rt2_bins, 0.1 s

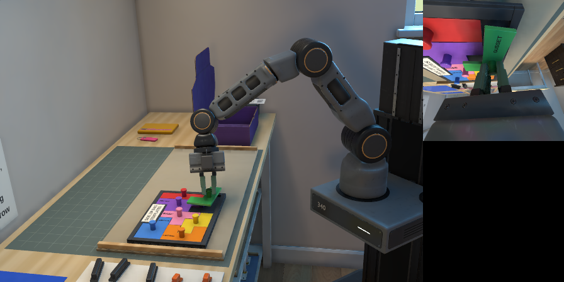R 542 -104 887, 20 37 -91, -89 47 0, 16. Base. Camera 1067 900 1451, -45 -82 -35, -87 49 -6

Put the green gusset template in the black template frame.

0 128 128 125 128 128 130 255 128 128 128
